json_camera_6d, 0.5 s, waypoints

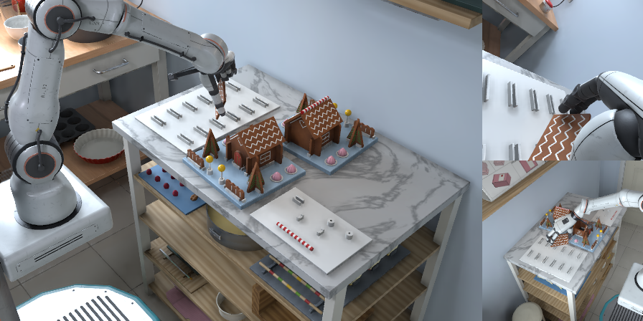R -70 -203 1778, 21 64 73, -15 -72 68, 121, tips 21 -4 178, 34 135 179, 9 142 178, -14 60 80, -31 60 73. Base. Camera 1031, 1 -79 -61
{"arm": {"position": [-0.070, -0.203, 1.778], "rotation": [-0.966, 0.251, 0.059, -0.147, -0.722, 0.676], "gripper": 0.121, "thumb": [0.021, -0.004, 0.178], "index": [0.034, 0.135, 0.179], "middle": [0.009, 0.142, 0.178], "ring": [-0.014, 0.060, 0.080], "little": [-0.031, 0.060, 0.073]}, "base": [0.000, 0.000, 0.000]}

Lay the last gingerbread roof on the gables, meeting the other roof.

{"arm": {"position": [-0.021, -0.161, 1.684], "rotation": [-0.919, -0.272, 0.286, 0.395, -0.662, 0.638], "gripper": 0.105, "thumb": [0.021, 0.004, 0.179], "index": [0.034, 0.135, 0.179], "middle": [0.009, 0.135, 0.178], "ring": [-0.015, 0.061, 0.079], "little": [-0.031, 0.060, 0.073]}, "base": [0.000, 0.000, 0.000]}
